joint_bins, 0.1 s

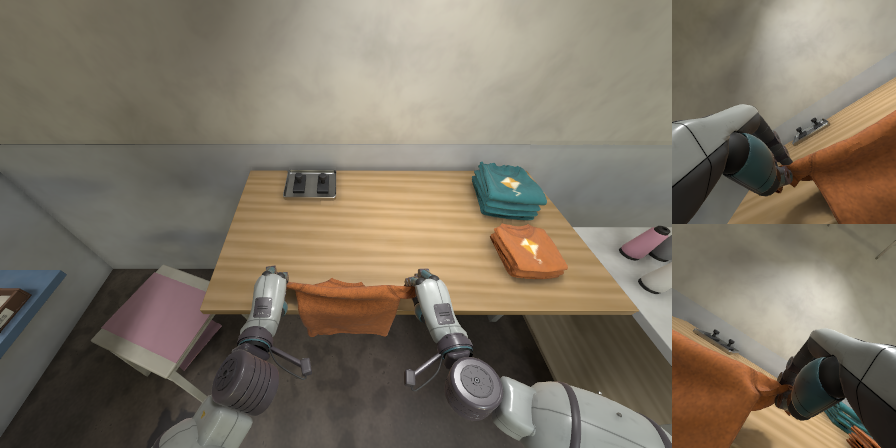R joints 17 59 -49 132 121 56 -83, 520 -198 72, 73 6 -68, 68 6 73, 0, tips 21 50 153, 31 64 155, 6 62 155. L joints -1 21 -22 135 -43 -43 52, 519 139 72, 65 2 -76, -76 -3 -65, 0, tips 21 -50 153, 29 -68 155, 5 -65 154. Torso joints 489. Base. Head 0 48. Camera 189 0 673, 67 0 -74, 0 -100 0

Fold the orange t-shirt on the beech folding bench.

127 128 127 128 129 128 128 0 128 128 128 128 128 128 128 128 128 125 126 128 127 125 129 129 0 128 128 128 128 128 128 128 128 128 128 128 128 128 128 128
